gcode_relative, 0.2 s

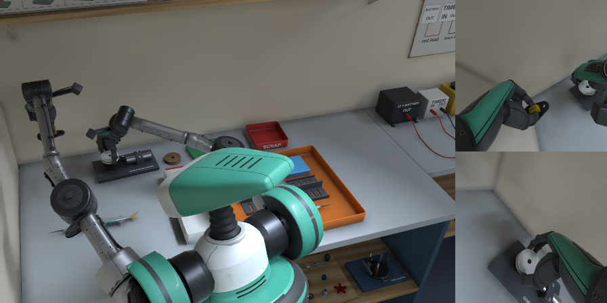R 752 -7 69, 0 1 -100, 100 1 0, 51, tips 15 13 124, 24 79 125, 6 80 125, -10 43 56, -22 42 51. L 754 162 238, 0 -1 -100, -97 25 0, 2, tips 15 -34 124, 16 -58 125, 7 -45 63, -10 -43 56, -22 -42 51. Base. Camera -539 532 1113, 62 -50 -60, -61 -79 3

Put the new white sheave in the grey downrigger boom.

T1 G91 G1 X-0.4 Y0.3 Z-8.9 A0.0 B0.0 C0.0 S36.7
T2 G91 G1 X0.0 Y0.0 Z0.0 A0.0 B0.0 C0.0 S0.0
